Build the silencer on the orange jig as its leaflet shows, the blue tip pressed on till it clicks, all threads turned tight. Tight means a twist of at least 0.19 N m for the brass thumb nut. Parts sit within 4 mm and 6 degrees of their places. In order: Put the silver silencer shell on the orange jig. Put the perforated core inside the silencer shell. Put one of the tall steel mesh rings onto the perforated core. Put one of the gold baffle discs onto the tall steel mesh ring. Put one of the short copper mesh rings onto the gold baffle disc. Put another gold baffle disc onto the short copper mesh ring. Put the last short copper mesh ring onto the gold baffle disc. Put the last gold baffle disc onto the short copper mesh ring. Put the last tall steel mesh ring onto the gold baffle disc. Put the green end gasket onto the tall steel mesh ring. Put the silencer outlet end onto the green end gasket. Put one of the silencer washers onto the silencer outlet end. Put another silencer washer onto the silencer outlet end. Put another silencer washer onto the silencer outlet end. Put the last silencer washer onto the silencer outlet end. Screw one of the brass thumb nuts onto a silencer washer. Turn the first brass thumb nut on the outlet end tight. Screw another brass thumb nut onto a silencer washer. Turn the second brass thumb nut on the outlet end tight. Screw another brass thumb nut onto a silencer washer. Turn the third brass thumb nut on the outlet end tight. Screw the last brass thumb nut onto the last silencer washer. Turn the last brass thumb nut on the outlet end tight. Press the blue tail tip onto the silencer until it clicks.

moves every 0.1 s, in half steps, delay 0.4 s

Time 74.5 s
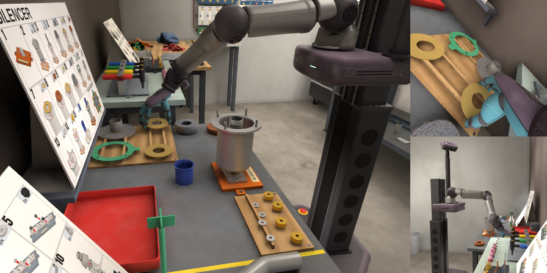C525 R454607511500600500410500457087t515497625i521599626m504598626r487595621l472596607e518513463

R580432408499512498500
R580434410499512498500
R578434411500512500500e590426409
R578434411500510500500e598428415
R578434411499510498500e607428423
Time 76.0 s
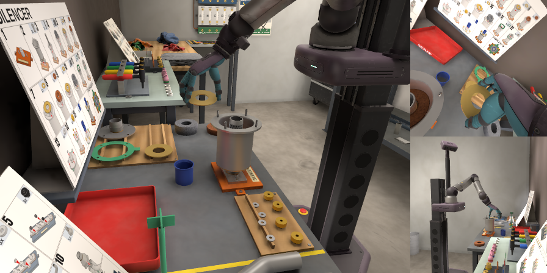C525 R500564457500600501402500478086t515497625i521598626m504598625r487595621l472596607e574466415

R572528419500510500500e586492510
R550540444
R528540469
R511528488
hold
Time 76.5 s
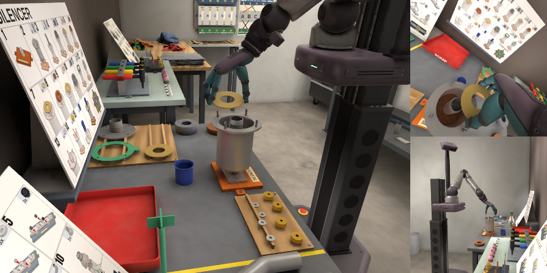C525 R517561437500600500401500487086t515497625i521598626m504598625r487595621l472596607e604452419

hold
hold
hold
R501498502498502501500
hold
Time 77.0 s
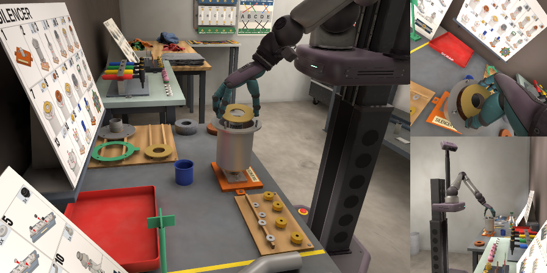C525 R522567431500600501401500489086t515497625i521598626m504598625r487595621l472596607e612458415

hold
R501500504500500500500
hold
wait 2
R499504502
R496512501
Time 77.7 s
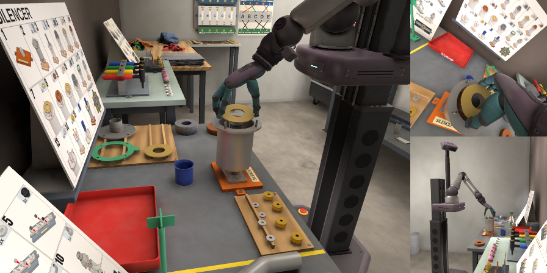C525 R522567431500600500401500490086t515497625i521598626m504598625r487595621l472596607e612458415

R496518501
R498520501
hold
hold
Ri500498500m501495501
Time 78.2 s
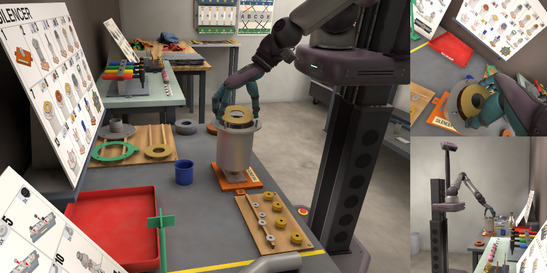C525 R521569431500600500401500490086t515497625i521598626m504598625r487595621l472596607e612459414

hold
hold
Rt500507501i499499500m500498500
R501502502t500499500i499500500m500500499
Rt500498500i500502499m500502499r500502500l500502499
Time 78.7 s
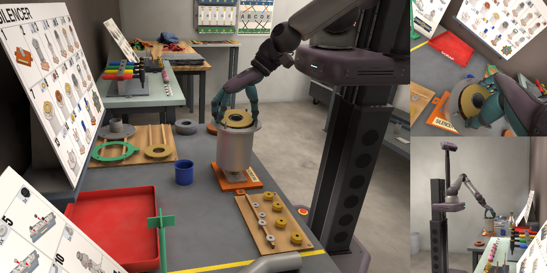C525 R521571431500600500401500490086t515497625i521598626m504598625r487595621l472596607e611463412

Rt500497500m500505500r500505500l500504498
Rt500493499i500505499m500509501r500509500l500508496
Ri500508497m500509500l500509495
Rt500496499i501510497m500507500r500507500l500506497
Rl500501499
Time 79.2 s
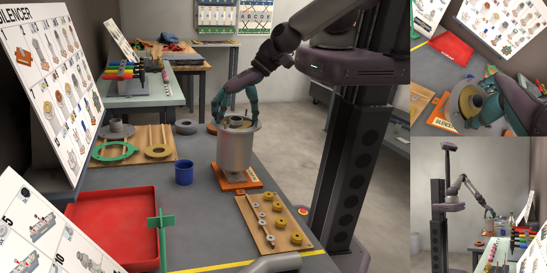C525 R521571431500600500401500490088t515495625i521597627m504599625r487596621l472597606e612463412

Ri500504499
Ri500501500
R501492502m501499500l500499501
R501478502l501498501e499472517
R501458512m500498500l500499501e497444534
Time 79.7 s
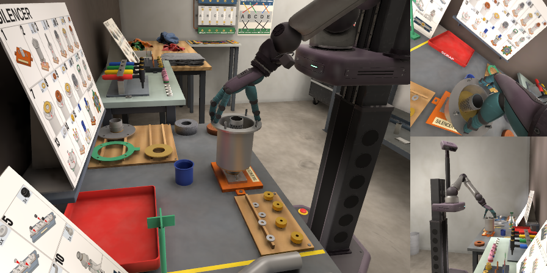C525 R521571431500600500401500490096t515488623i521606624m504609625r487607621l472605602e612463412

R500434527m500498500l500501500e493416556
R497434555e489430549
R495458591m500499500e477476515
R494494614e456538471
R492526623e427582442
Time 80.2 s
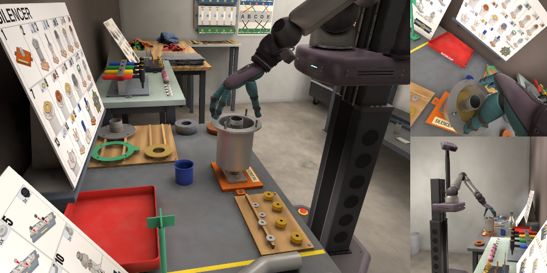C525 R521567432500600500401500490096t515488623i521604625m504608625r487607621l472604603e611459414

R490546624e398610434
R491560621e371624444
R493568619e353630461
R492572617e343632483
R494574614e340632507
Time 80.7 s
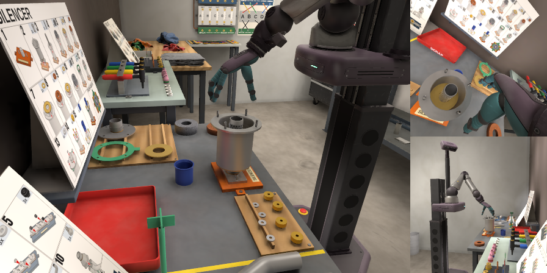C525 R520563451500600500401500490096t515488623i521604625m504607625r487607621l472603603e605457415

R494576614e340630530
R496576614e347624548
R496576614e357620567
R496574614e372618581
R494574614e385614592
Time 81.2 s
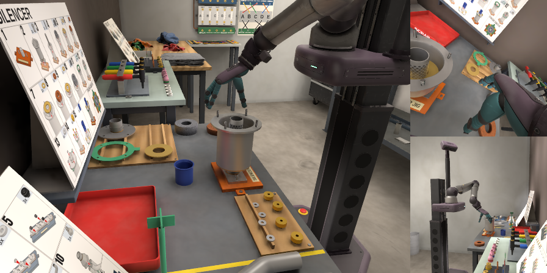C525 R518577475500600500401500490096t515488623i521604625m504607625r487607621l472603603e575484408

R495574612e400606600
R496572607e416596604
R498560592e438578587
R498546571
R499528546
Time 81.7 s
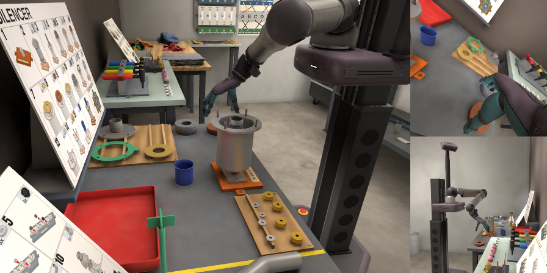C525 R516593498500600500401500490096t515488623i521604625m504607625r487607621l472603603e545509421

hold
hold
hold
hold
R502500501
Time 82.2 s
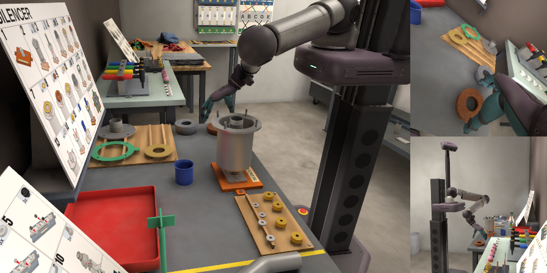C525 R515604514500600500401500490096t515488623i521604625m504607625r487607621l472603603e532525438

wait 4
Re488478510
Re467438530
Re450400550
Re445380568
hold
Re457378596
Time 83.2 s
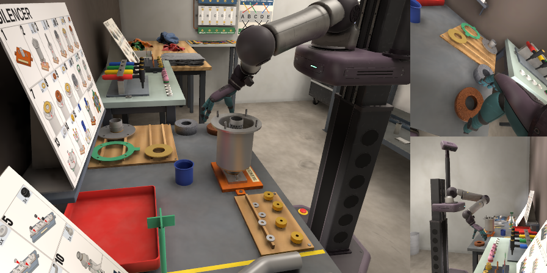C525 R515604515500600500401500490096t515488623i521604625m504607625r487607621l472603603e531525439

Re463376609
Re468368628
Re485394619
Re494404623
Re503414624
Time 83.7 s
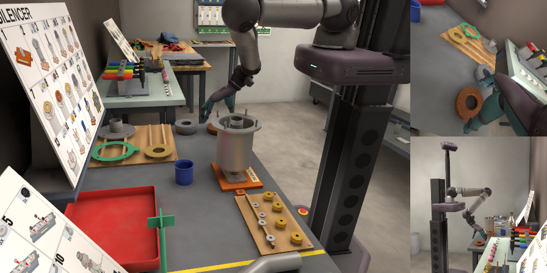C525 R515605515500600500401500490096t515488623i521604625m504607625r487607621l472603603e522505451

Re512422626
Re520432625
Re526440624
Re532450624
Re538458622
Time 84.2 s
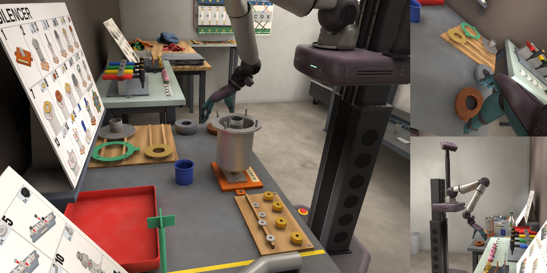C525 R515604515500600500401500490096t515488623i521604625m504607625r487607621l472603603e518481477

Re543466619
Re536478589
hold
hold
hold
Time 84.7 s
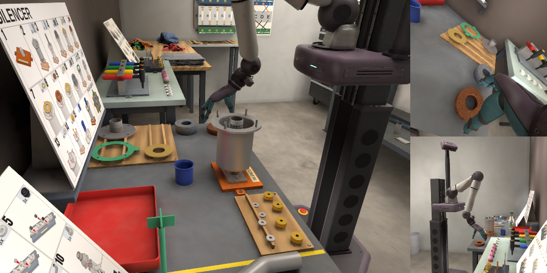C525 R515604515500600500401500490096t515488623i521604625m504607625r487607621l472603603e523469503

hold
hold
R501512498
R503526495
R503542495
R501548498
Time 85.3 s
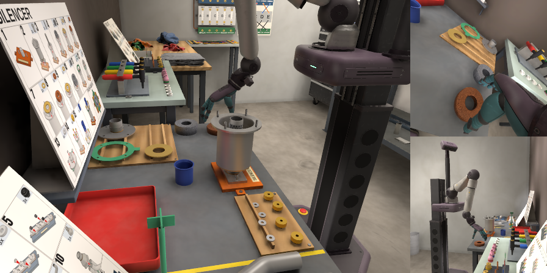C525 R515604515500600500401500490096t515488623i521604625m504607625r487607621l472603603e527467514

R502544499
R502534499
R502520499
hold
hold
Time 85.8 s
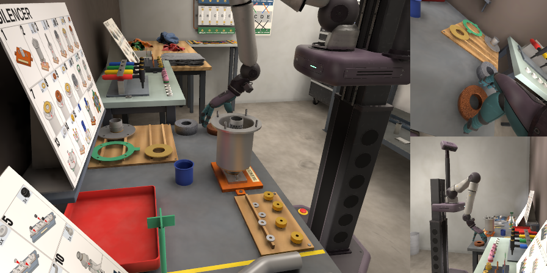C525 R515611514500600500401500490096t515488623i521604625m504607625r487607621l472603603e524473515

hold
hold
Rt500504501i500495501m500495500r500495500l500496502
Ri500495501
Rt500507501i500499500m500495500r500495500l500495502
Rt500502500i500505498m500495500r500495500l500495502
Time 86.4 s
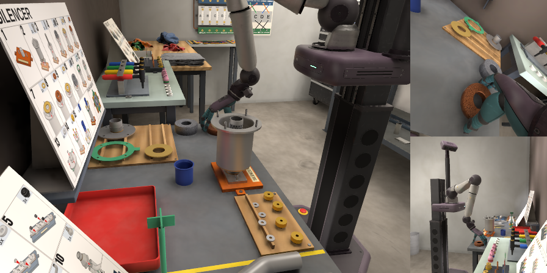C525 R515615514500600500401500490096t515488623i521604625m504607625r487607621l472603603e522478515

Rm500495500r500495500l500495502
Rm500495500r500495500l499494502
Rm500495500r500495500l499495501
Rm500499500r500495500l499497500
Rt500512502i500501500m500498500r500499500l499511496
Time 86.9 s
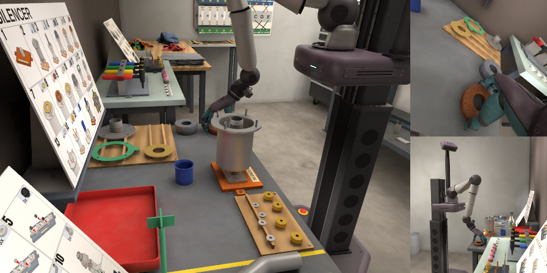C525 R515615514500600500401500490092t515492624i521599626m504599625r487599622l473592608e523478515

Rt500521502i500496501m500496500r500501500
Rt501526502i500492502m500493500
Rt500522502i500491502m500491501r500497500
Rt500521501i499490502m500489500r501494501l500503499
Rm500488500
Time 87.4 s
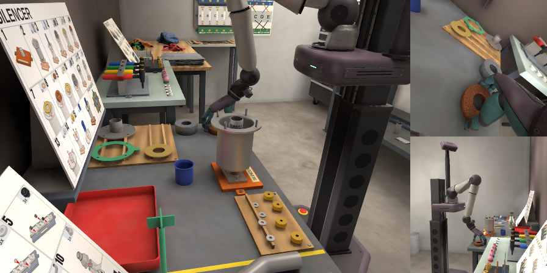C525 R515615514500600500401500490089t515495624i521600626m504597625r487594621l473588610e522478515

Rt499521501
hold
hold
hold
hold
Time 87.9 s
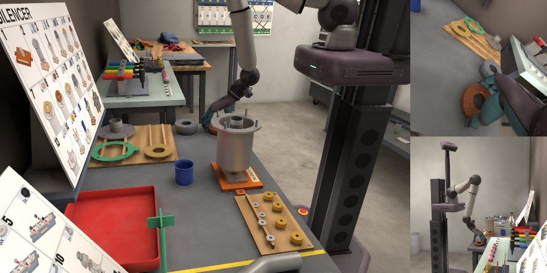C525 R515615514500600500401500490086t516497625i521598627m504598625r487594622l473595607e522478515

hold
R502500499
Rt498522501m501490500
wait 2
R502484499
R501466498
R502434485
R505410465
R506398436
R508400412
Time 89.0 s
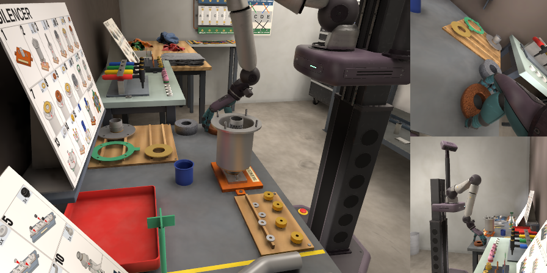C525 R515614514500600500401500490086t515497625i521598627m504598625r487594622l473595607e523478515

R511406395
R512408390
R511410388t497522501i500492501r500497500
R511410388
R511410388
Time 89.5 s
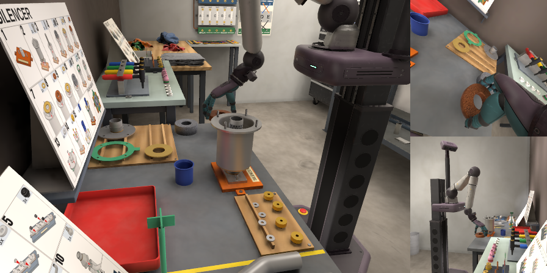C525 R515596503500600500401500490086t515497625i521598627m504598625r487594622l473595607e529460507

R511410388
R509410389
R511412388
R511416386
R512424382t500521501r501496500
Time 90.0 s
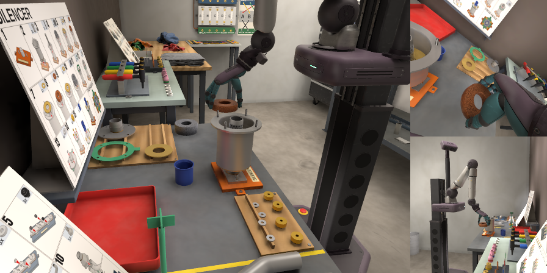C525 R517577480500600500401500490085t514497625i521597626m504598625r487594622l473595607e543440486

R511444372
R513468365e573496422
R513496365
R513516380
R511532416
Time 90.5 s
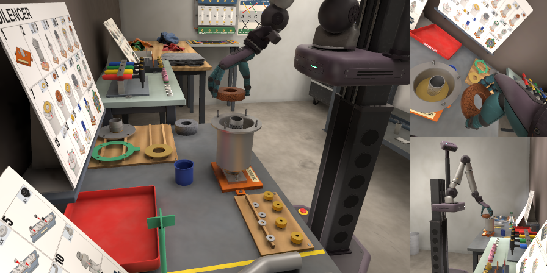C525 R519560456500600501401500490086t514497625i521597626m504598625r487594622l473595607e570425471

R507536452
R503528482
hold
hold
R502498501498500501500
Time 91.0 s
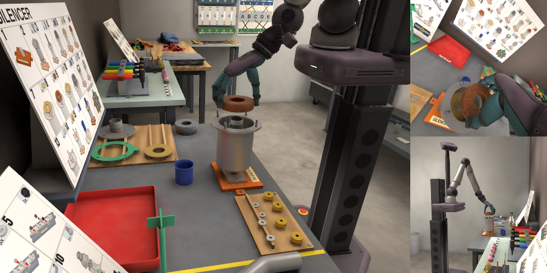C525 R522561432500600501401500490086t514497625i521597626m504598625r487594622l473595607e580427454

hold
hold
hold
Rt501521501r500495500
hold
